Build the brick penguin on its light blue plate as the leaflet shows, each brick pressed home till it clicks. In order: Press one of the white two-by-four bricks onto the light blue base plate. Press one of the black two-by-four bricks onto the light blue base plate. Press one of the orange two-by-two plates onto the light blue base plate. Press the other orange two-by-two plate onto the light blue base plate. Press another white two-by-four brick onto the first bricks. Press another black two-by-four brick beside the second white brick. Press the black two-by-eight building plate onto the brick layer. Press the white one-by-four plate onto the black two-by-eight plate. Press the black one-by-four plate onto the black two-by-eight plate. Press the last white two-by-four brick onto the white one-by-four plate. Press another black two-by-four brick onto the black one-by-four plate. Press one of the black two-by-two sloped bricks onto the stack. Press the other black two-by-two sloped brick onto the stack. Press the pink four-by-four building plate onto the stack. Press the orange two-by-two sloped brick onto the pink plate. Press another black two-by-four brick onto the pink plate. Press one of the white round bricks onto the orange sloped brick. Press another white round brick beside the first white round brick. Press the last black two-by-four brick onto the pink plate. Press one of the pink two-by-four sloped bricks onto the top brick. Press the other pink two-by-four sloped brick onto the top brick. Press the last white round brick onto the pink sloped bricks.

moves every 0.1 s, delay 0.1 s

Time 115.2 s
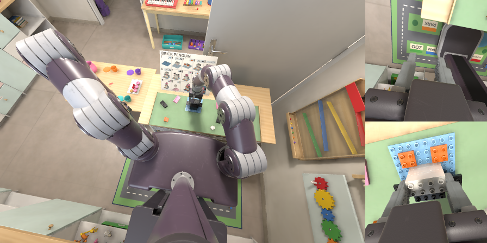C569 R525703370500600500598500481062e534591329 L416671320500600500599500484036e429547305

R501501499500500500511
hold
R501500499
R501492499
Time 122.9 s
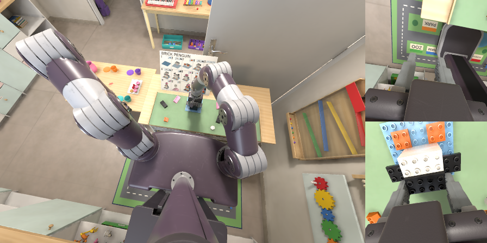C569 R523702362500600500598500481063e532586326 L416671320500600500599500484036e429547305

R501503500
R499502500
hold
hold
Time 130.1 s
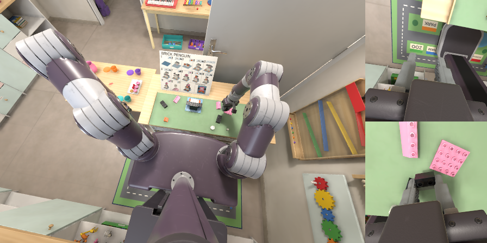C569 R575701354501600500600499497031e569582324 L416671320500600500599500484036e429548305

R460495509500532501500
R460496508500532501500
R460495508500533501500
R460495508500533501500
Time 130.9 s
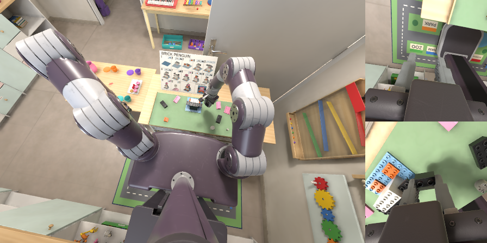C569 R544697361501600499561499420030e546580326 L416671320500600500599500484036e429547305

R460498509501533501500
R461498508500533501500
R460499508500533500500
R460499508500532500500
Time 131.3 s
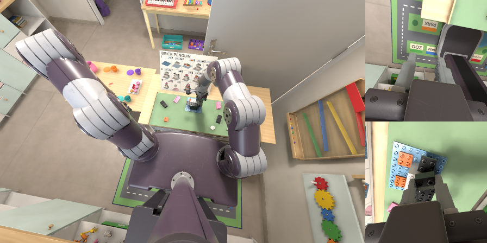C569 R527696365501600500517500401030e535582326 L416671320500600500599500484036e429547305

R464500507501530500500
R469500507501525501500
R475501506501516501500
R481503503
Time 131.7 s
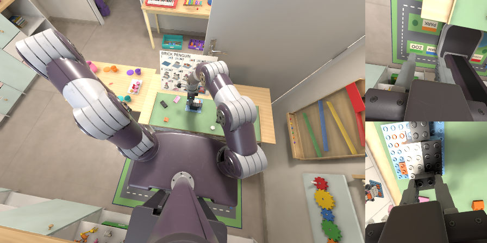C569 R513696368501600500482500402030e528586325 L416671320500600500599500484036e429547305

R490502501
R497501500
hold
R501501499
hold
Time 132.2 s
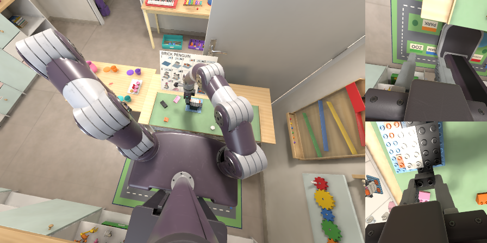C569 R510696369500600500481500402030e526587325 L416671320500600500599500484036e429547305

R502504499499501497500
R503507499499501495500
R502512499
R501515499
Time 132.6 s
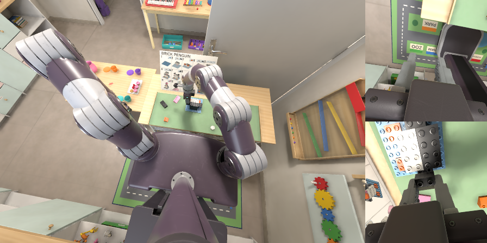C569 R511699369505600499480500402030e525590325 L416671320500600500599500484036e429547305

R502514497
R502510497500500500500
R502506498
R502503498
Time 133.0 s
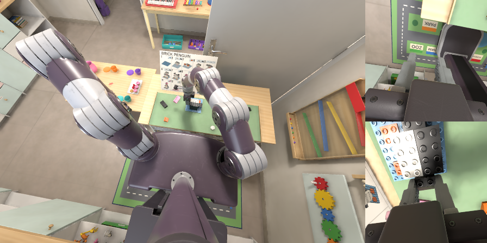C569 R511702369505600499480500402030e524593326 L416671320500600500599500484036e429547305

R503503499
R503503501
hold
R502502500
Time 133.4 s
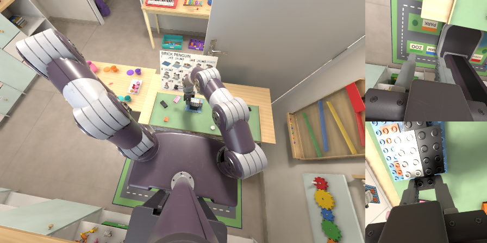C569 R512703369504600499480500402030e525594326 L416671320500600500599500484036e429547305

R501505499
R501508497
R501511496500500499500
R501513496
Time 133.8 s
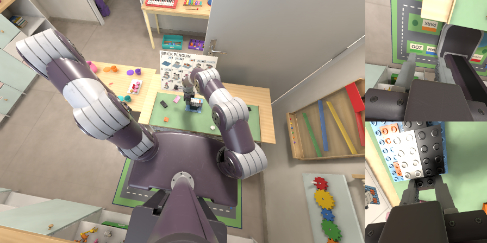C569 R512703369505600500480501402031e524595327 L416671320500600500599500484036e429548306

hold
R501512496498500500500
R501508497
R501503498499500500500
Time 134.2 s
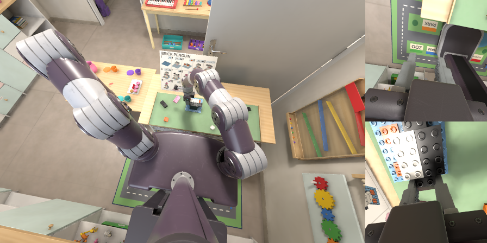C569 R511704370505600499480500402031e524595327 L416671320500600500599500484036e429548306

hold
R500502498
hold
hold
hold
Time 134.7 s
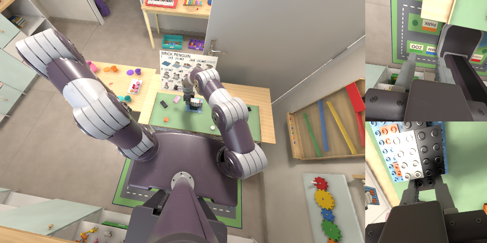C569 R512704369506600499480500402030e524595326 L416671320500600500599500484036e429547305

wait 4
R501505498
R501508498
R501511498
R501514497499500500500
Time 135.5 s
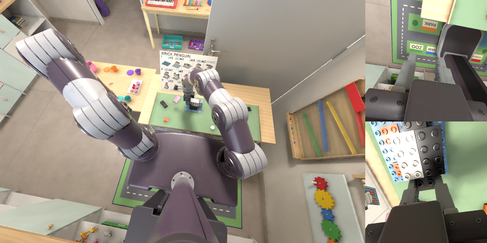C569 R512704370505600499480500402031e524595327 L416671321500600500599500484036e429548307

R501515497499500501500
R501515497499500502500
R501515497497500501500
R501514497496500500500
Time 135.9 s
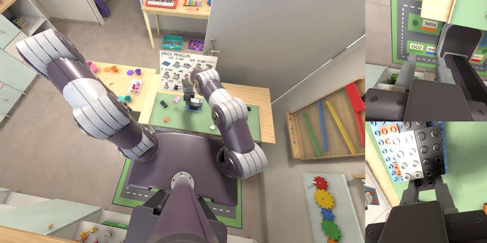C569 R511704370505600498480499402031e525596328 L416671321500600500599500484036e429548307

R501514497498500498500
R501514497499500497500
R502514497501500498500
R502514496502500500500
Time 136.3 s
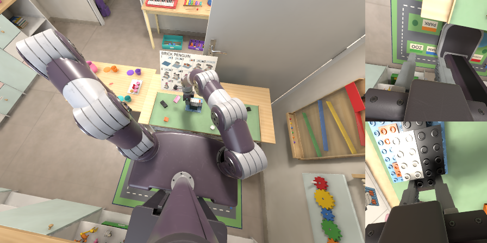C569 R511704370507600499480500402031e524596327 L416671321500600500599500484036e429548307

R502514496500500501500
R502513497498500501500
R501508498
R501503499499500500500
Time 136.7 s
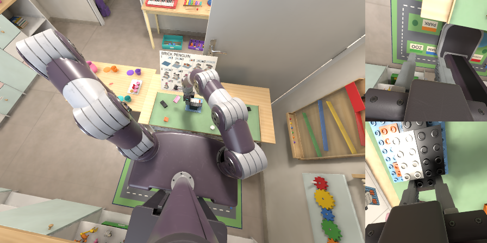C569 R511704370505600499480500402031e524596327 L416671321500600500599500484036e429548306

R500501499
hold
hold
hold
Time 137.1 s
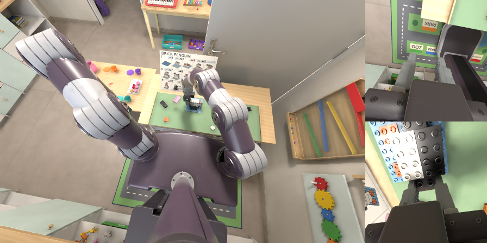C569 R511704369505600499480500402031e524595326 L416671320500600500599500484036e429547305

R501501499500500500511
hold
hold
hold
R500499499500500501500
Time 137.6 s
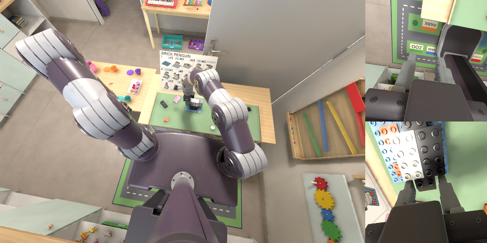C569 R512704369506600499480500402042e524595326 L416671320500600500599500484036e429547305

R500490499501500503500
R503479499502499505500
R519474498501498504500
R538477496500497502508
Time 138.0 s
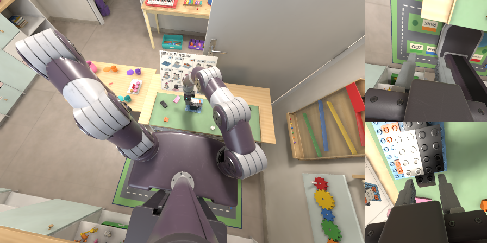C569 R512698369501600501481501402042e528587325 L416671320500600500599500484036e429547305

R554488495499495501500
R564499494499494500500
R570506494500494500500
R570508494500494499500
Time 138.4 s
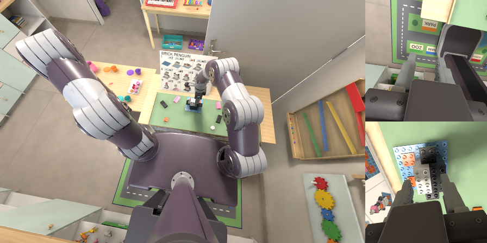C569 R535694367499600500488500401050e543581326 L416671320500600500599500484036e429547305

R569508494500494499500
R570508493500494499500
R570509493500494499500
R570509494500494499500
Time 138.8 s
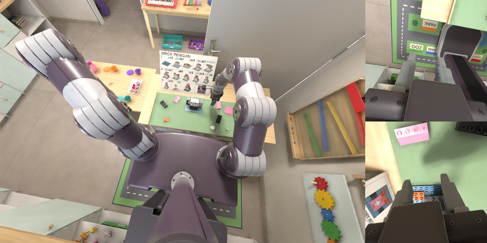C569 R563697365499600500497500400050e562582326 L416671320500600500599500484036e429547305

R570509495500494499500
R569509494500494499500
R570509494500494499500
R570508494500494499500
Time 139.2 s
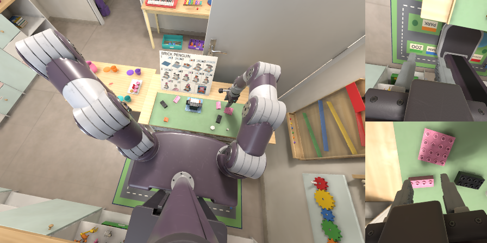C569 R591700362499600500505500400050e579588323 L416671320500600500599500484036e429547305

R571508494500494499500
R569509494500494499500
R563509495500495499500
R556508496501496499500
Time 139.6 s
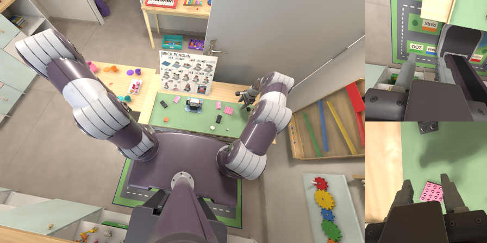C569 R620703360499600500514500401050e594599319 L416671320500600500599500484036e428547305

R542506496501497499500
R528504497
R514502498
hold
